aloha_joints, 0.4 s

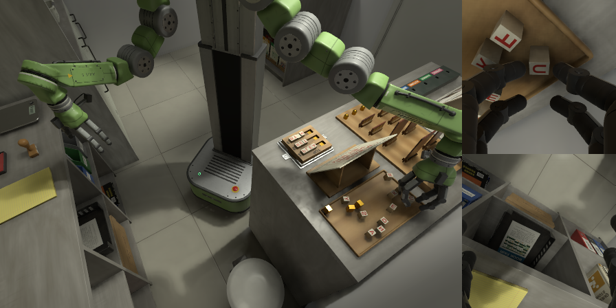R joints 7 -4 53 69 109 161 11, 503 -250 120, 0 0 -100, 0 100 0, 126, tips 18 -74 147, 18 74 147, -18 74 147, -18 -74 147. L joints 85 45 15 25 50 -96 -141, 221 793 43, 35 5 -93, -13 99 0, 24, tips 18 20 146, 18 -20 147, -18 -20 146, -18 19 146. Torso joints 729. Base. Camera 750 458 736, -52 -30 -80, -45 89 -4
[1.483, 0.781, 0.269, 0.429, 0.871, -1.678, -2.461, 0.19, 0.018, 0.020, 0.146, 0.018, -0.020, 0.147, -0.018, -0.020, 0.146, -0.018, 0.019, 0.146, 0.130, -0.071, 0.917, 1.202, 1.894, 2.811, 0.193, 1.00, 0.018, -0.074, 0.147, 0.018, 0.074, 0.147, -0.018, 0.074, 0.147, -0.018, -0.074, 0.147, 0.729, 0.000, 0.000, 0.000]

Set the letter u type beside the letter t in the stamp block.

[1.483, 0.789, 0.259, 0.425, 0.867, -1.670, -2.466, 0.01, 0.018, 0.013, 0.146, 0.018, -0.012, 0.146, -0.018, -0.013, 0.145, -0.018, 0.012, 0.145, 0.130, -0.071, 0.917, 1.202, 1.894, 2.811, 0.193, 1.00, 0.018, -0.074, 0.147, 0.018, 0.074, 0.147, -0.018, 0.074, 0.147, -0.018, -0.074, 0.147, 0.729, 0.000, 0.000, 0.000]
